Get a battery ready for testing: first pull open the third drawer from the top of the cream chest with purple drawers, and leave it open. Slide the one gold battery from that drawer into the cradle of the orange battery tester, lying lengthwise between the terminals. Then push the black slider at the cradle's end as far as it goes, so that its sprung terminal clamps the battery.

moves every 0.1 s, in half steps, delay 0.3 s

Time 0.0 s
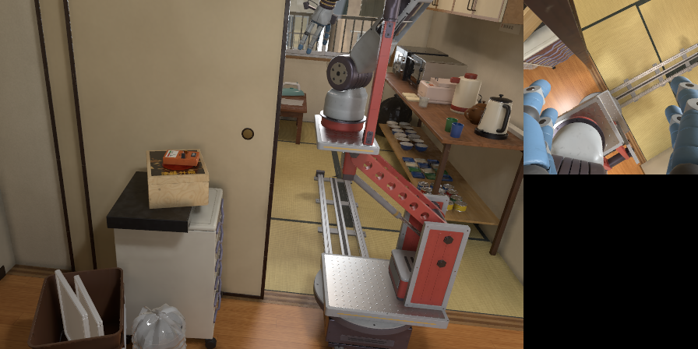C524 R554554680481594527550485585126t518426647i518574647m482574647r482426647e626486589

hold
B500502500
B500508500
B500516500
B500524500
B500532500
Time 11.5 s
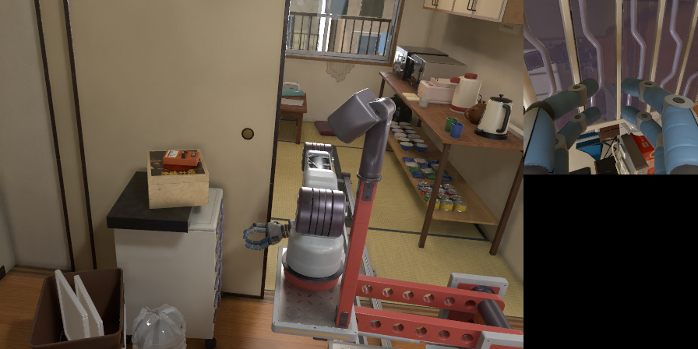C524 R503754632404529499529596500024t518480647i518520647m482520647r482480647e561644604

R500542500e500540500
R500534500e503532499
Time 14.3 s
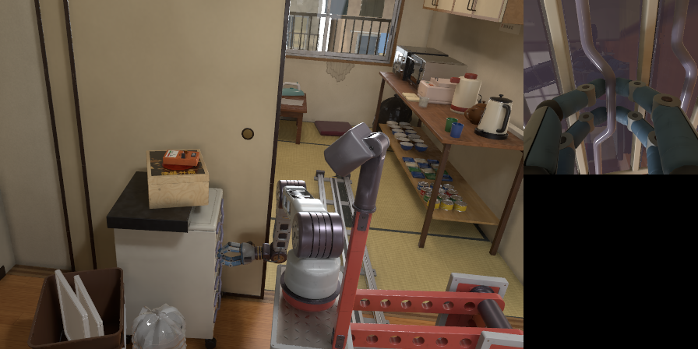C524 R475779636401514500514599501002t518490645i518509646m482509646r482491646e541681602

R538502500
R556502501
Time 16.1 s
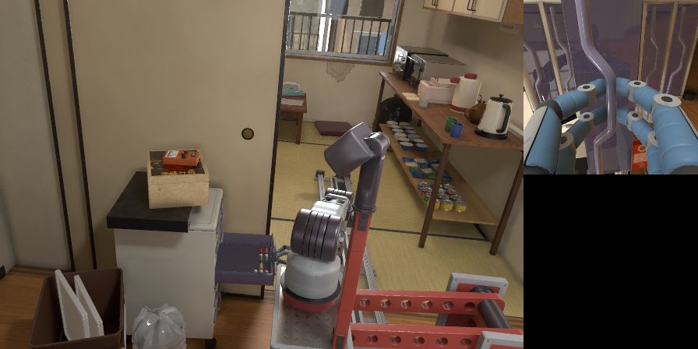C524 R536779636401513500513599500002t518491645i518509646m482509646r482491645e584685596

Rt500506498i500490496m500490496r500510497
Rt500499500i500500501m500500501r500500501
Ri500501500m500501500r500499500
Rt500500499
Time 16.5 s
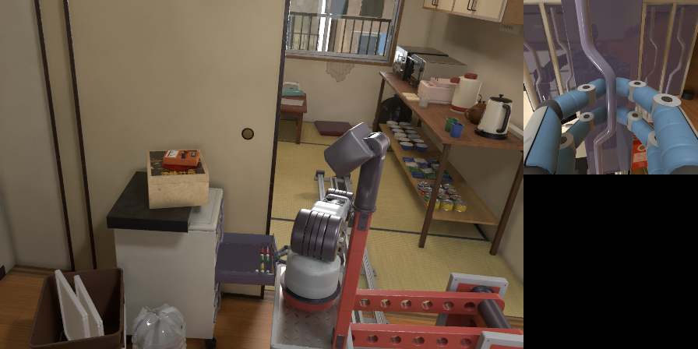C524 R537779636401513500513599500002t518490645i518509646m482509646r482491645e585685596

Ri500500499m500500499r500500499
R503500499t500499499i500502499m500502499r500499499
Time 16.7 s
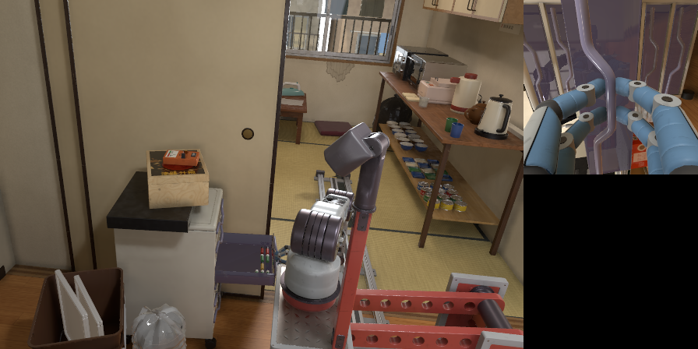C524 R537779636401514500514599500005t518489646i518510647m482510647r482490646e585685596

Rt500494499i500509499m500509499r500493499
Rt500491501i500510500m500510500r500491500
Ri500507500m500507500
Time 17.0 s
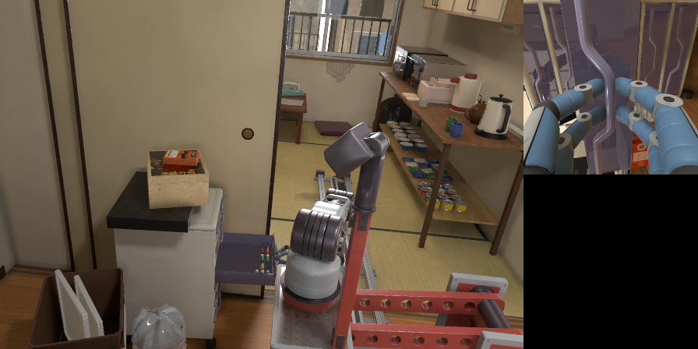C524 R537779636401514500514599500008t518487646i518511647m482511647r482488646e585685596

R504500500i500504500r500496501
R525496500501500498500t500495500i500505500m500505500r500495500
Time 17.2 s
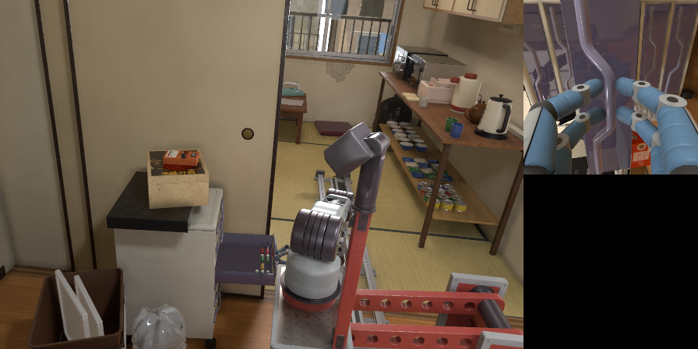C524 R537779636401514500514599500015t518483645i518515646m482515646r482485645e585685595

R543488500500500496500t500496500i500505500r500496500
R536468501501500482500t500498500
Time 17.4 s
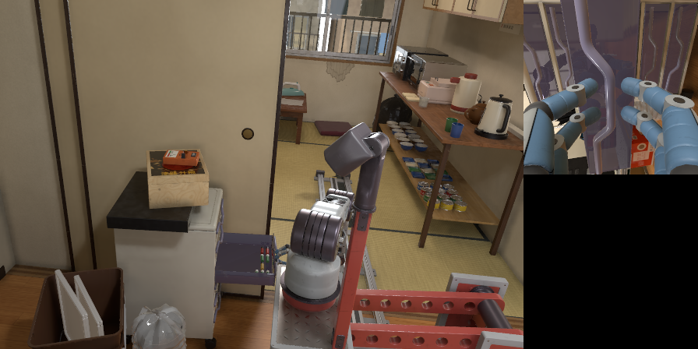C524 R538779636401514500514599500025t518479646i518520646m482520646r482480646e585685595

R514454499500500470500
R500440500500500462500
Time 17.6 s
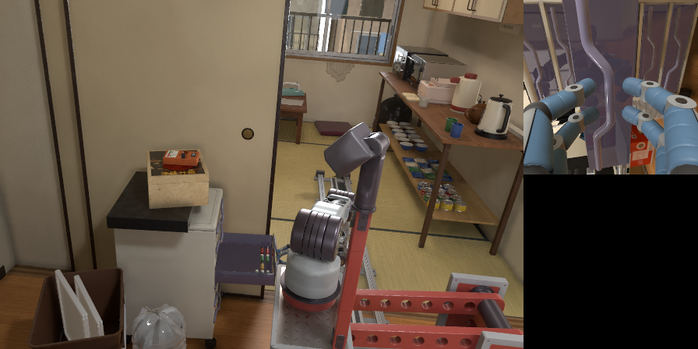C524 R541779636401515500515599500030t518476646i518522646m482522646r482478646e587685595

R496440498500498459500
R495438497498498458500
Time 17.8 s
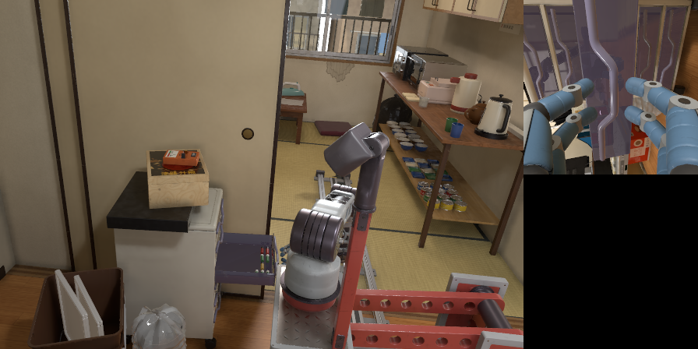C524 R544775636402522500522598500034t518475646i518524646m482524646r482476646e589680595

R493444496498498458500
R489452499492496459500
